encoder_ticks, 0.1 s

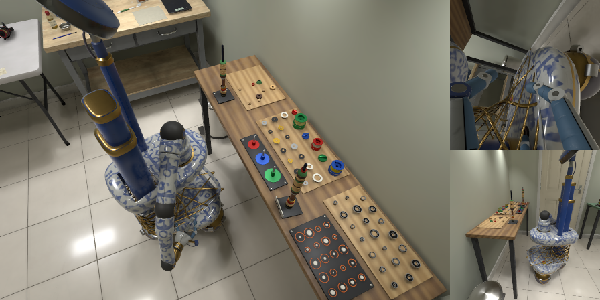R joints 135 114 0 43 19 103 16, -39 -210 315, 88 44 -17, -22 7 -97, 105, tips 0 -60 147, 9 5 147, -96 55 128. Torso joints 251. Base. Camera -251 -774 1760, 37 46 -81, 77 -63 -1
3581,3347,2043,2532,2266,3215,2234,105,0,-60,147,9,5,147,-96,55,128,251,0,0,2048

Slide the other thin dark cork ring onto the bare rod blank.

3578,3351,2034,2531,2272,3209,2254,105,0,-60,147,9,5,146,-97,57,127,251,0,0,2048
